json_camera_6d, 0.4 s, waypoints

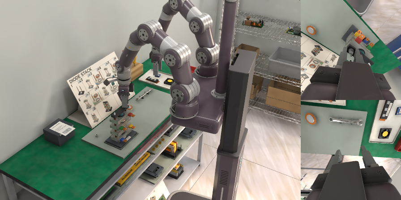R 42 -175 2302, 0 83 56, 30 -53 79, 63. L -130 17 1994, 0 84 54, -5 54 -84, 25. Base. Camera 1324, 0 -83 -55
{"right": {"position": [0.042, -0.175, 2.302], "rotation": [-0.954, -0.169, 0.249, 0.301, -0.531, 0.792], "gripper": 0.063}, "left": {"position": [-0.130, 0.017, 1.994], "rotation": [0.999, 0.021, -0.040, -0.045, 0.544, -0.838], "gripper": 0.025}, "base": [0.000, 0.000, 0.000]}

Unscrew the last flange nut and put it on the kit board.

{"right": {"position": [0.042, -0.175, 2.301], "rotation": [-0.954, -0.169, 0.249, 0.301, -0.531, 0.792], "gripper": 0.063}, "left": {"position": [-0.129, 0.017, 1.994], "rotation": [0.845, -0.299, 0.443, 0.535, 0.457, -0.711], "gripper": 0.000}, "base": [0.000, 0.000, 0.000]}
